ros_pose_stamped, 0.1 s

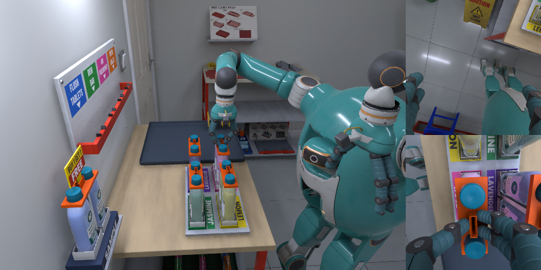R 383 -210 185, 2 0 -100, 97 -24 2, 7, tips 0 -12 145, 12 12 146, -12 12 146. L 270 255 317, 0 0 -100, 0 -100 0, 126, tips 0 75 145, 12 -74 147, -12 -74 147. Base. Camera 714 594 676, -27 -84 -47, -95 30 0
right_pose: {position: {x: 0.3834, y: -0.2101, z: 0.1849}, orientation: {x: 0.789, y: 0.615, z: 0.008, w: 0.008}}
right_gripper: {position: 0.0068}
right_thumb: {thumb_x: 0.0000, thumb_y: -0.0123, thumb_z: 0.1447}
right_index: {index_x: 0.0115, index_y: 0.0117, index_z: 0.1464}
right_middle: {middle_x: -0.0115, middle_y: 0.0116, middle_z: 0.1463}
left_pose: {position: {x: 0.2702, y: 0.2549, z: 0.3165}, orientation: {x: 1.000, y: 0.001, z: 0.000, w: 0.001}}
left_gripper: {position: 0.1261}
left_thumb: {thumb_x: 0.0000, thumb_y: 0.0751, thumb_z: 0.1454}
left_index: {index_x: 0.0115, index_y: -0.0741, index_z: 0.1465}
left_middle: {middle_x: -0.0115, middle_y: -0.0741, middle_z: 0.1465}
base: {forward: 0.0000, left: 0.0000, turn_left: 0.000}

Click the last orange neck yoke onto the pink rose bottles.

right_pose: {position: {x: 0.3833, y: -0.2101, z: 0.1849}, orientation: {x: 0.789, y: 0.615, z: 0.007, w: 0.007}}
right_gripper: {position: 0.0093}
right_thumb: {thumb_x: 0.0000, thumb_y: -0.0138, thumb_z: 0.1437}
right_index: {index_x: 0.0115, index_y: 0.0132, index_z: 0.1453}
right_middle: {middle_x: -0.0115, middle_y: 0.0131, middle_z: 0.1453}
left_pose: {position: {x: 0.2704, y: 0.2549, z: 0.3160}, orientation: {x: 1.000, y: 0.001, z: 0.000, w: 0.001}}
base: {forward: 0.0000, left: -0.0001, turn_left: 0.000}
